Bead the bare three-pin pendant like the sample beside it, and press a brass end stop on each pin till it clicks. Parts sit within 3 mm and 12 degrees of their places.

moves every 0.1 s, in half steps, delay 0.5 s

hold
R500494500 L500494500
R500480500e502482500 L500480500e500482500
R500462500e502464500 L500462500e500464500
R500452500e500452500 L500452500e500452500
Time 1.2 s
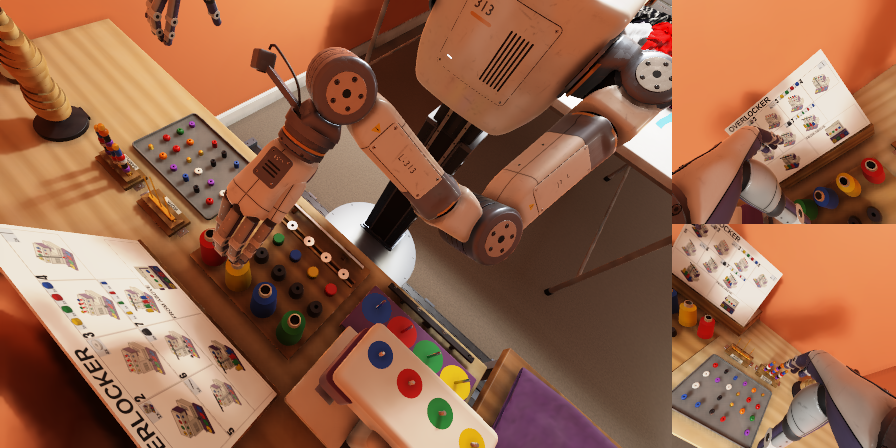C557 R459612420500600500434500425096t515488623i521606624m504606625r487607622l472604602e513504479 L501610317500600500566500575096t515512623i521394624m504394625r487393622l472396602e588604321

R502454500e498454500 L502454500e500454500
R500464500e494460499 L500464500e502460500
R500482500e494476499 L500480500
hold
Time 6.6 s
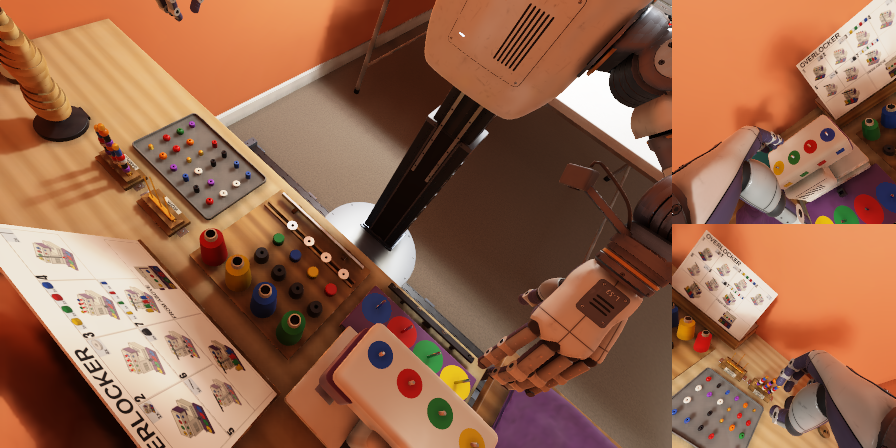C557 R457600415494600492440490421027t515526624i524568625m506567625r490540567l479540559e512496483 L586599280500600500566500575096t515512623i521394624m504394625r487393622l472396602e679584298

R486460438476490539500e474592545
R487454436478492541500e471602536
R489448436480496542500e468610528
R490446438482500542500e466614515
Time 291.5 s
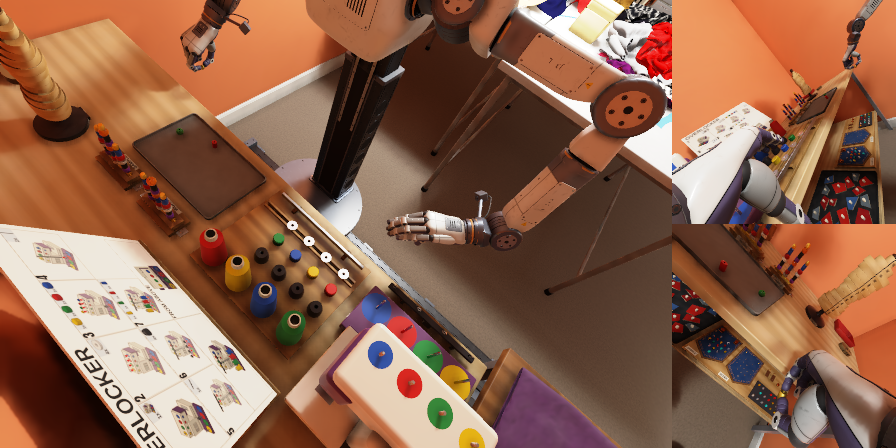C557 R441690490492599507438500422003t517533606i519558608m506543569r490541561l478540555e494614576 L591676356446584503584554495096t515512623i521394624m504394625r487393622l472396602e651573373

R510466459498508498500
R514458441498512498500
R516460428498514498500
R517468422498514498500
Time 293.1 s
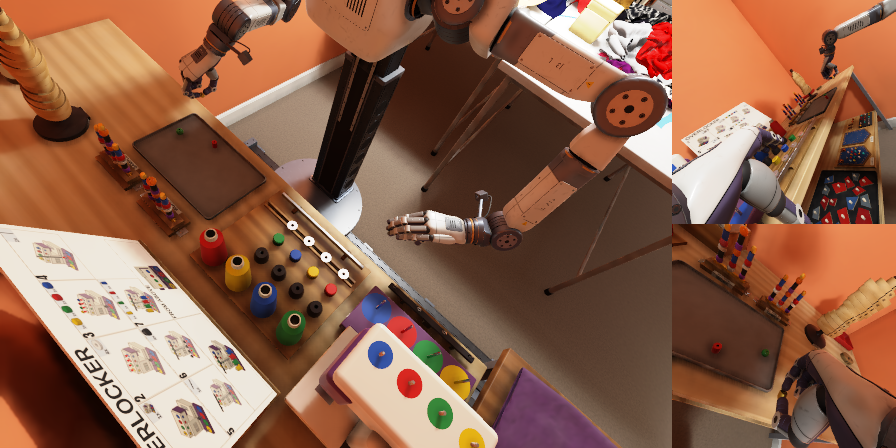C557 R449680450497600504420500440003t517533606i519558608m506543569r490541561l478540555e496652540 L591676356446584503584554495096t515512623i521394624m504394625r487393622l472396602e651573373

R518500414498514498500e447504418
R518502414498514498500e449498418
R518508416498512498500e450494421
R517518418498510500500t501502498m500501499r500501499l501500499e466494427
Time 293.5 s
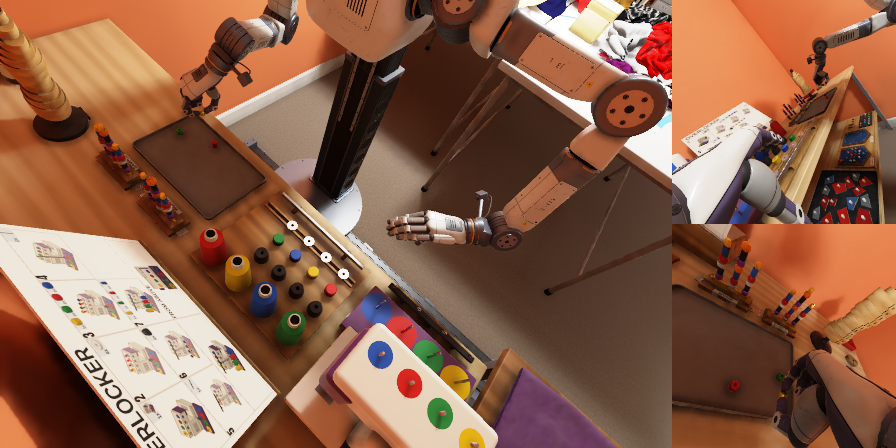C557 R453681431498600502414500449003t517533606i519558608m506543569r490541561l478540555e496659521 L591676356446584503584554495096t515512623i521394624m504394625r487393622l472396602e651573373

R515538431498506500500e469492443
R512552445t501501499m500500499e479494463
R507552467i500497499m500500499r499500499e486496482
R504538482t500501499l500500499e489496492
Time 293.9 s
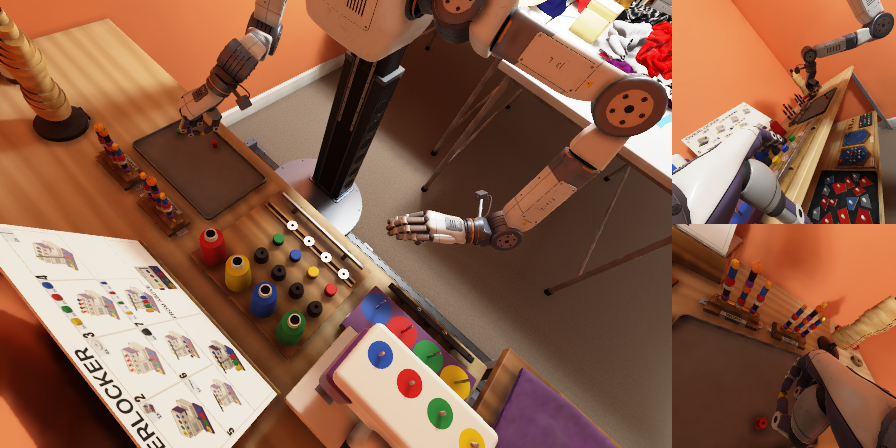C557 R457681414500600501409500457003t517533606i519558608m506543569r490541561l478540555e486660505 L590676356446584503584554495096t515512623i521394624m504394625r487393622l472396602e651573373

R503522494e490496501
hold
hold
Rm500500501r500500501l500500501
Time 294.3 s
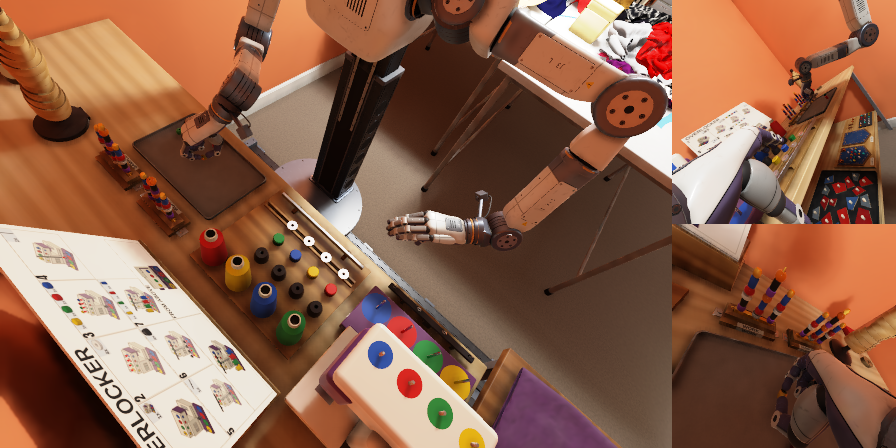C557 R459689401500600500408500461003t518533606i519558608m506544567r490542560l479540554e479659493 L591676356446584503584554495096t515512623i521394624m504394625r487393622l472396602e651573373

hold
hold
hold
R498498500
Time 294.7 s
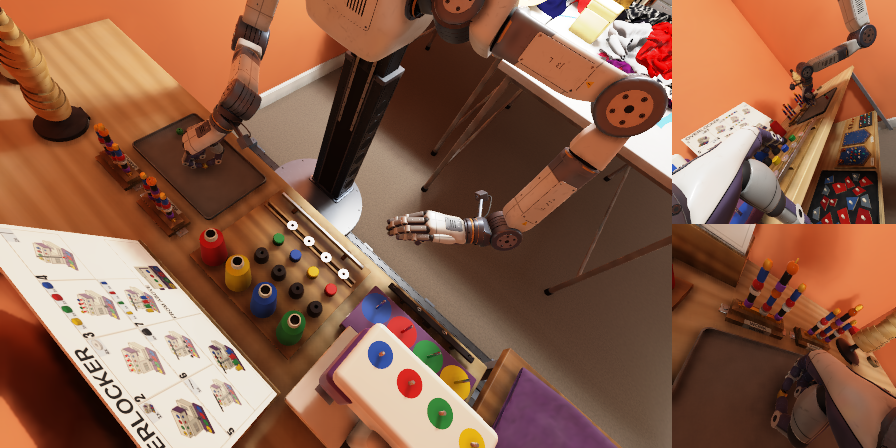C557 R460693399500600500408500461003t519533606i518558608m506544567r490541560l478540554e478658492 L591676356446584503584554495096t515512623i521394624m504394625r487393622l472396602e651573373

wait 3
R500502500
R500508500t499500499
R502512502
R502512502
R500510500
R500506500
R500504500
R500504500
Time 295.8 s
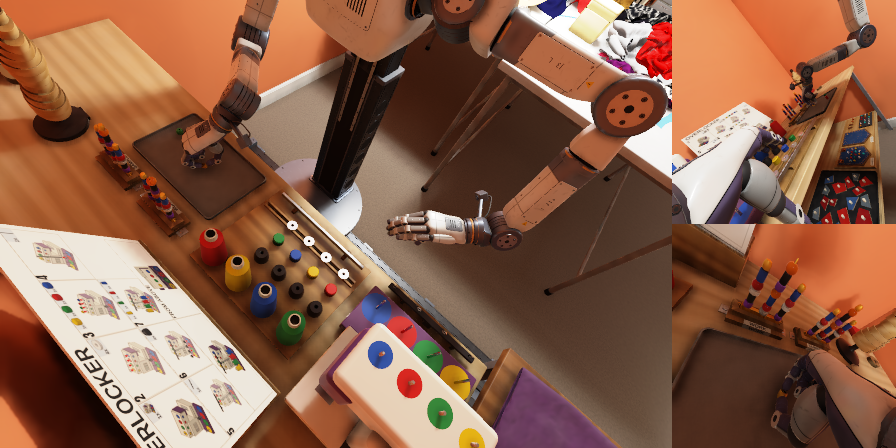C557 R460693399500600500408500461003t518533606i518558608m506544568r490541560l478540555e478658492 L591676356446584503584554495096t515512623i521394624m504394625r487393622l472396602e651573373

R500506500
hold
R502504500
R500504500
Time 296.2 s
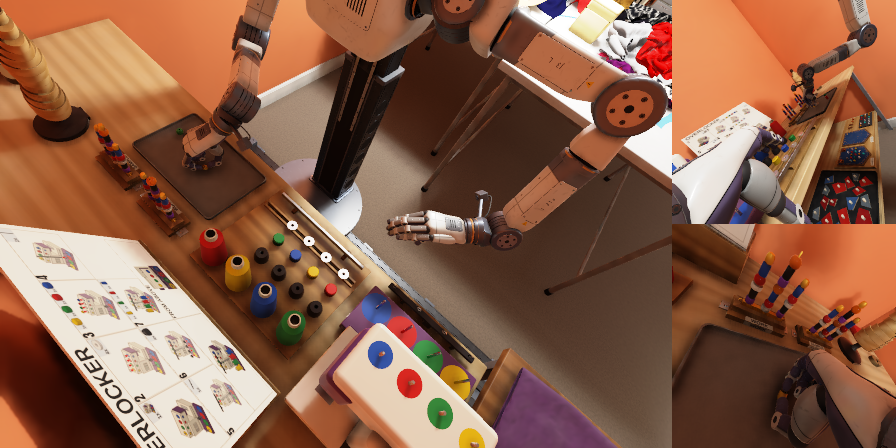C557 R460695399500600500408500461003t518533605i518558608m506544568r490541560l478540555e478658492 L591676356446584503584554495096t515512623i521394624m504394625r487393622l472396602e651573373

R500504500
R500500500
hold
hold
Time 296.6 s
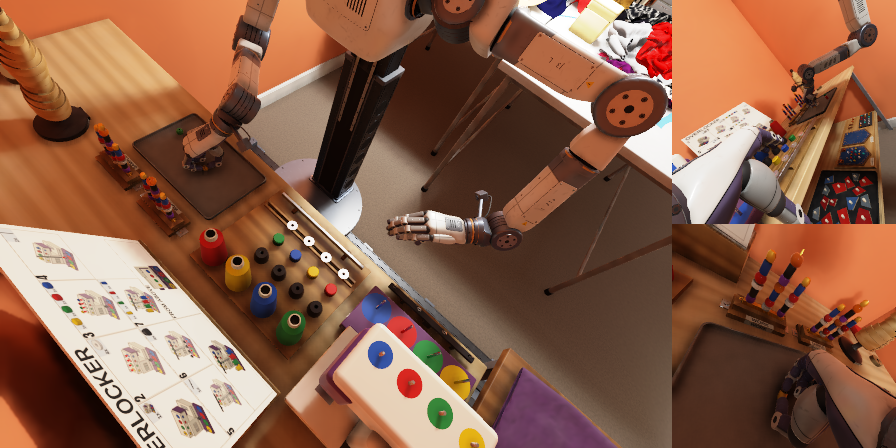C557 R460696399500600500408500461003t518533605i518558608m506544568r490541560l478540555e478658492 L591676356446584503584554495096t515512623i521394624m504394625r487393622l472396602e651573373

hold
hold
hold
Rt500501500
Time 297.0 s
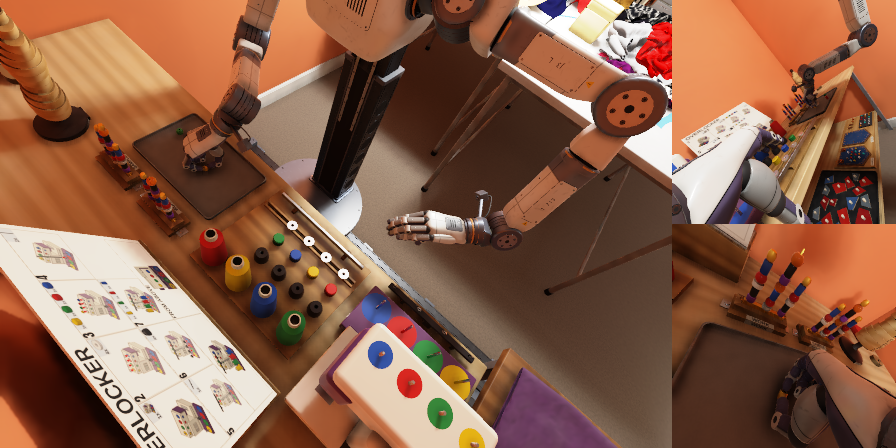C557 R460696399500600500408500461003t518533605i518558608m506544568r490541560l478540555e478658492 L591676356446584503584554495096t515512623i521394624m504394625r487393622l472396602e651573373

Rt500501500i500499500
Rt500499500i500501500
Rt500496500i500504500
Rt499494500i499507500
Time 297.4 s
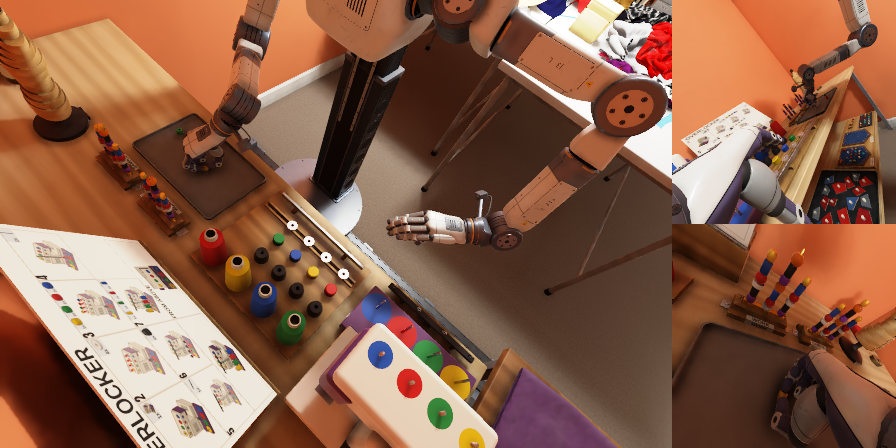C557 R460696399500600500408500461003t518533605i518558608m506544568r490541560l478540555e478658492 L591676356446584503584554495096t515512623i521394624m504394625r487393622l472396602e651573373

Ri499509500m500500502r500500502l500500502
Ri499506499m500499505
Rt500499501r500500503
Rm500500504l500500502
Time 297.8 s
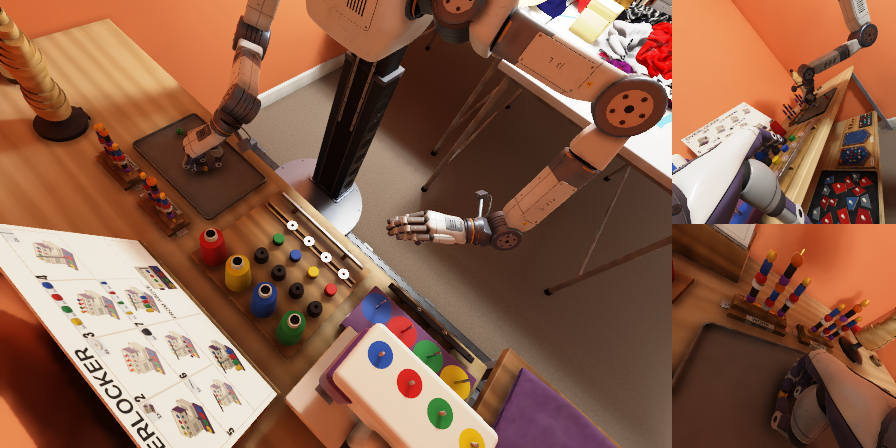C557 R460696399500600500408500461003t518533606i518558609m506544568r490541560l478540555e478658492 L591676356446584503584554495096t515512623i521394624m504394625r487393622l472396602e651573373

Rr500500502
Rr500500502
hold
Rr500499501l501499501
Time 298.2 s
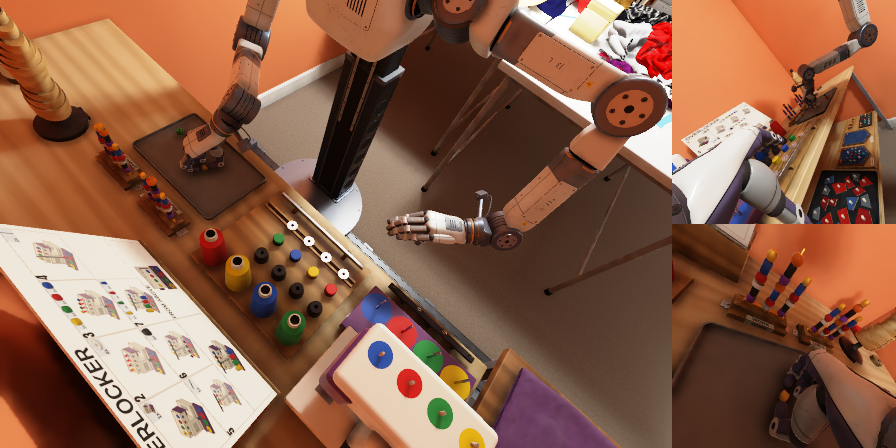C557 R460696399500600500408500461013t517527606i517567608m506544570r490541562l478540556e478658492 L591676356446584503584554495096t515512623i521394624m504394625r487393622l472396602e651573373

R500498502r500499501
hold
hold
hold
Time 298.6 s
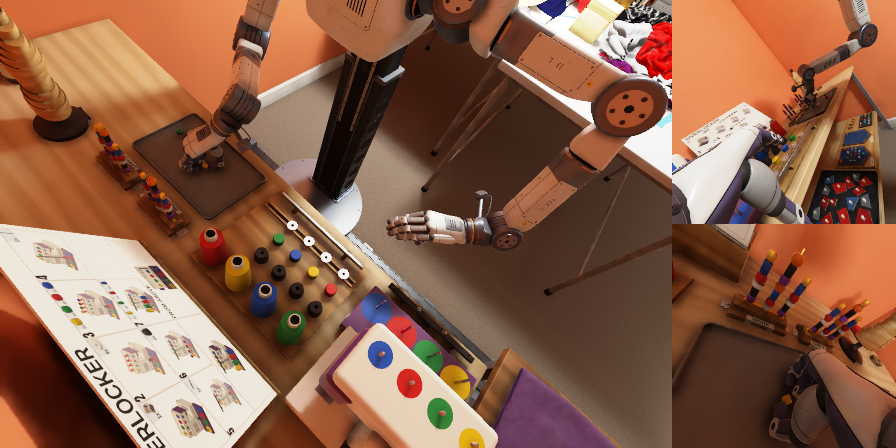C557 R460696399500600500408500461014t517526606i517568608m506544574r490541565l478540558e478658492 L591676356446584503584554495096t515512623i521394624m504394625r487393622l472396602e651573373

R500498500
hold
hold
R500498498
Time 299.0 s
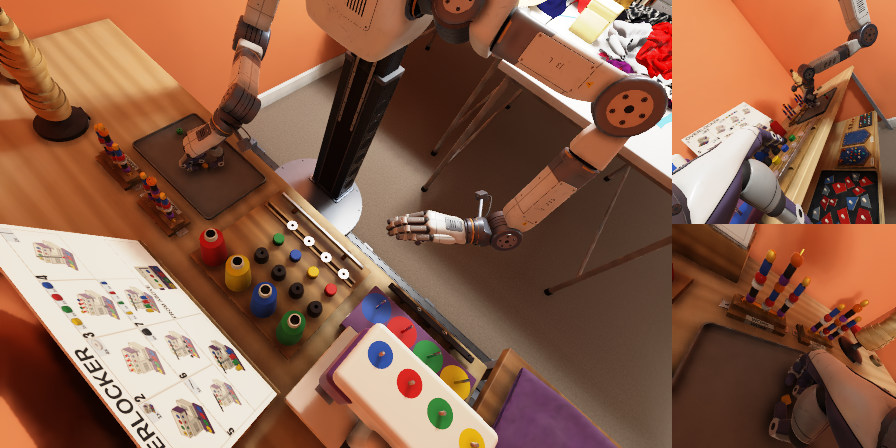C557 R460696400500600500408500461014t517526607i517568608m506544574r490540566l478539559e478658493 L591676356446584503584554495096t515512623i521394624m504394625r487393622l472396602e651573373

hold
R500496500
hold
R500496500
hold
R500496500
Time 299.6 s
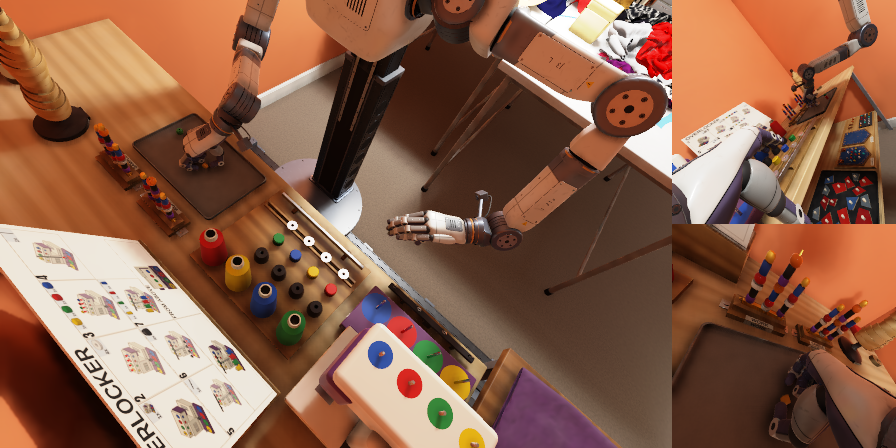C557 R460695399500600500408500461014t517526607i517568608m506544574r490540566l478539559e478658493 L591676356446584503584554495096t515512623i521394624m504394625r487393622l472396602e651573373

R500496500
R500496500
R500496500
R500496500
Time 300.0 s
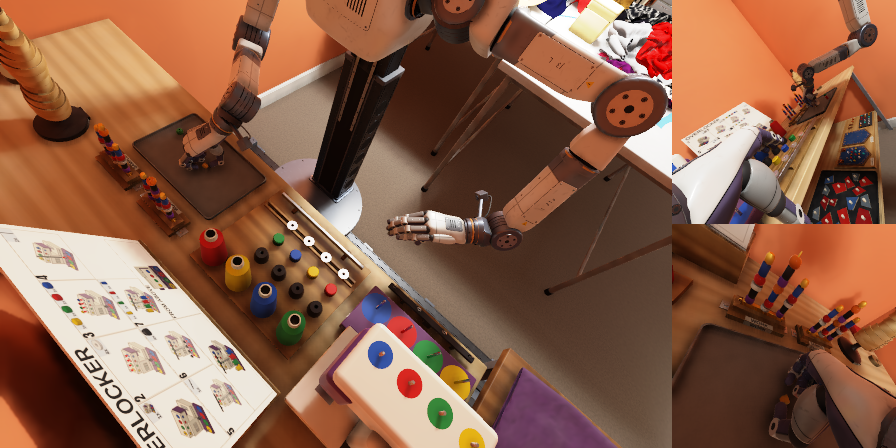C557 R460695400500600500408500461014t517526607i517568608m506544574r490540566l478539559e478658492 L591676356446584503584554495096t515512623i521394624m504394625r487393622l472396602e651573373

R500496500
R500496500
R500496500
R500494500500498500500
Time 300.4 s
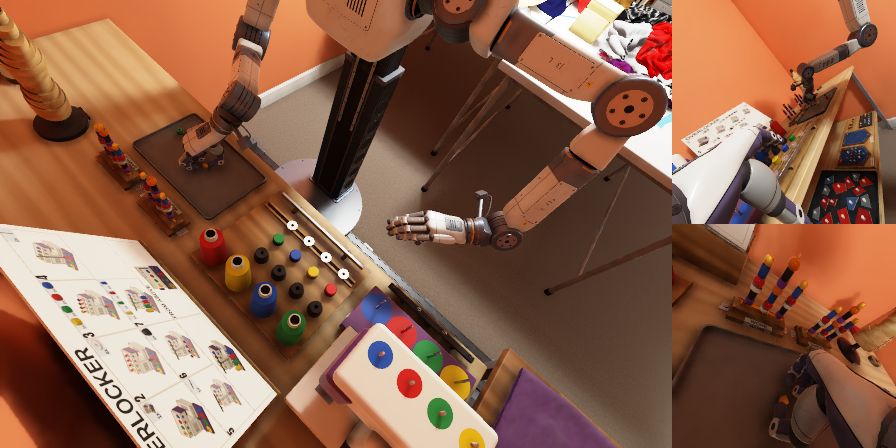C557 R460694400500600500408500461014t517526607i517568608m506544574r490540566l478539559e478658492 L591676356446584503584554495096t515512623i521394624m504394625r487393622l472396602e651573373

R500494500500488500500e475494509
R500494500500476500500
R498496500500466500500
R500496500500462500500
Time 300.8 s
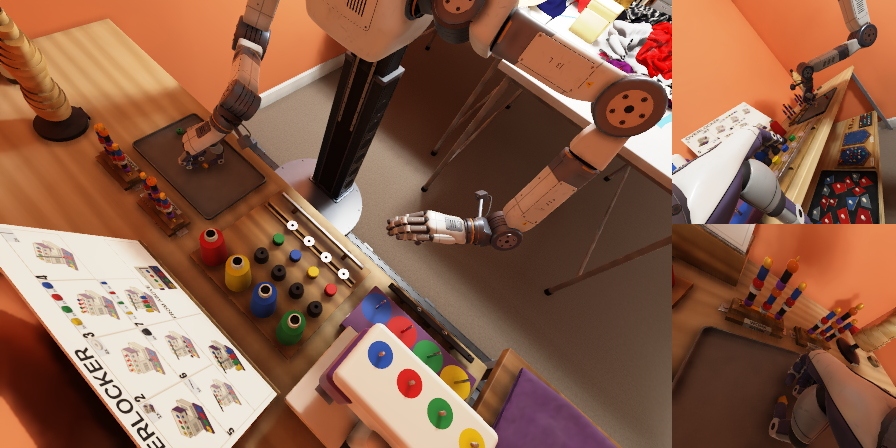C557 R460693400500600500408500461014t517526607i517568608m506544574r490540566l478539559e478658492 L591676356446584503584554495096t515512623i521394624m504394625r487393622l472396602e651573373

R500496500500460500500
R502494500500460498500
R500494500500462498500e457482522
R500494500500464500500
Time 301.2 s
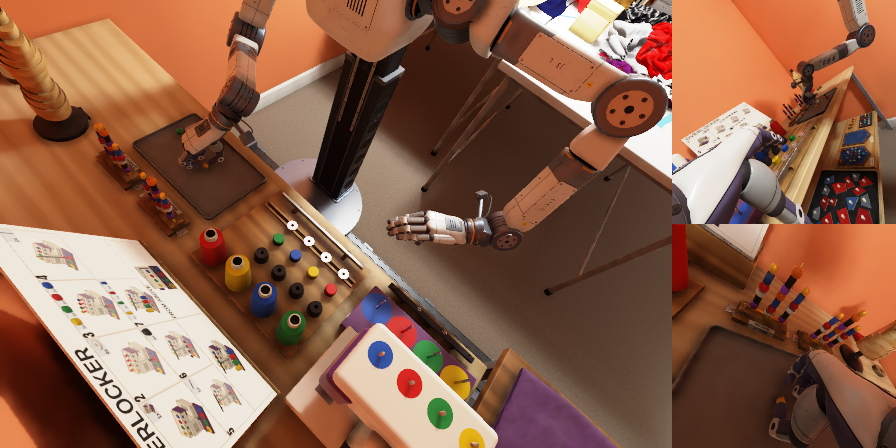C557 R460692400500600500411500454014t517526607i517568608m506544574r490540566l478539559e474657494 L591676356446584503584554495096t515512623i521394624m504394625r487393622l472396602e651573373

R498496500498466500500
R500498500498468500500
R500496500500470500500
R500496500500470500500
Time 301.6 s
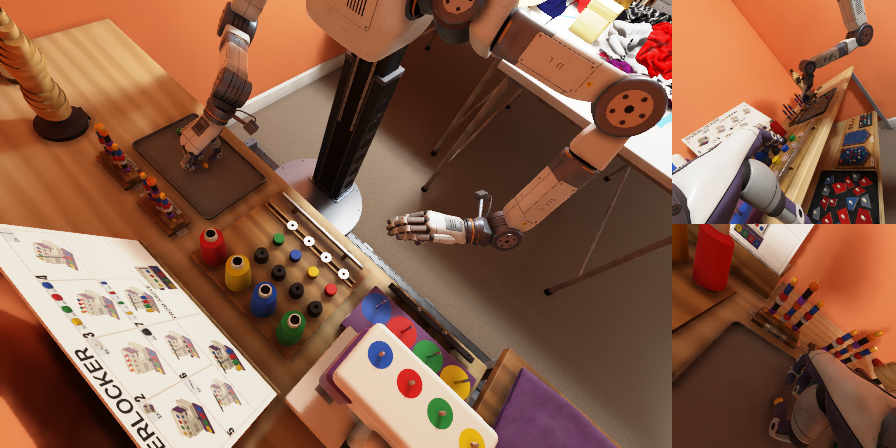C557 R460691400500600500427500432014t517526607i517568608m506544574r490540566l478539559e468655499 L591676356446584503584555495096t515512623i521394624m504394625r487393622l472396602e651573373

R500496500500472498500
R500496500500474498500
R500496500500476500500
R500498500500478500500
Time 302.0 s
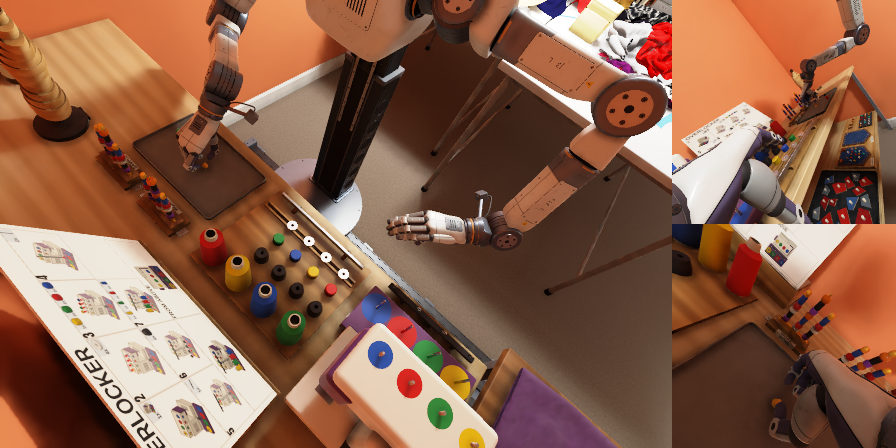C557 R460691400500600500445500417014t517526607i517568608m506544574r490540566l478539559e460652502 L591676356446584503584554495096t515512623i521394624m504394625r487393622l472396602e651573373

R500498500500478500500
R500496500500480500500
R498498500500482500500
R500498500498482500500
